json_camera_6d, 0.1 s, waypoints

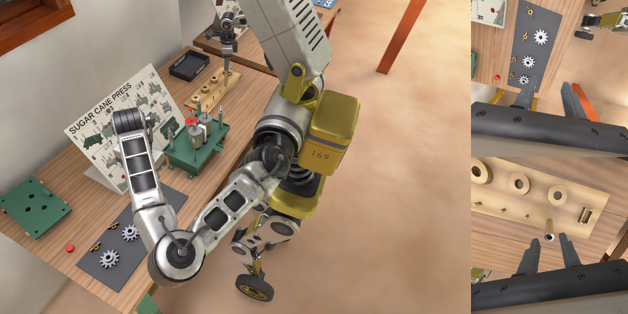R -41 -426 1396, -5 61 79, 0 -79 62, 33. L -230 59 787, -5 61 79, 92 34 -20, 42. Base. Camera 975, 5 -61 -79
{"right": {"position": [-0.041, -0.426, 1.396], "rotation": [-0.999, -0.031, -0.042, -0.001, -0.788, 0.615], "gripper": 0.033}, "left": {"position": [-0.230, 0.059, 0.787], "rotation": [0.395, -0.714, 0.579, 0.917, 0.342, -0.203], "gripper": 0.042}, "base": [0.000, 0.000, 0.000]}

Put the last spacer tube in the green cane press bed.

{"right": {"position": [-0.042, -0.411, 1.415], "rotation": [-0.999, -0.031, -0.041, -0.001, -0.788, 0.615], "gripper": 0.033}, "left": {"position": [-0.230, 0.058, 0.787], "rotation": [0.395, -0.717, 0.575, 0.918, 0.340, -0.207], "gripper": 0.042}, "base": [0.000, 0.000, 0.000]}
